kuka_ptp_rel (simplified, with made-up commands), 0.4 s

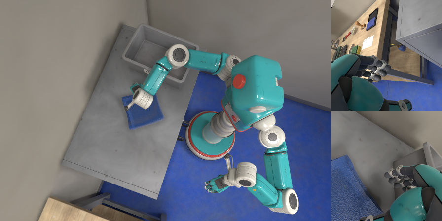R joints 115 37 -117 75 79 -100 121, 419 -254 84, 0 2 -100, 2 -100 -2, 58, tips 10 -3 82, 14 65 83, 3 65 83, -9 65 81, -18 64 70. L joints 75 73 -37 134 78 -98 53, 301 200 151, -1 0 -100, -100 0 1, 43, tips 10 -4 82, 14 -58 83, 2 -58 83, -8 -58 80, -18 -59 72. Torso joints 344. Camera 439 87 1033, -11 -23 -97, -90 44 0

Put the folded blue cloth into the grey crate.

R: PTP_REL {A1 -0.48, A2 -1.23, A3 0.95, A4 -1.55, A5 2.72, A6 -5.95, A7 8.23}
R: GRIP(61.1)
R: SET_thumb({thumb_x 0.0, thumb_y -1.1, thumb_z 0.0})
R: SET_index({index_x 0.0, index_y 1.7, index_z 0.0})
R: SET_middle({middle_x 0.0, middle_y 1.6, middle_z 0.0})
R: SET_ring({ring_x 0.0, ring_y 1.5, ring_z 0.0})
R: SET_little({little_x -0.7, little_y 1.2, little_z 0.0})
L: GRIP(43.5)
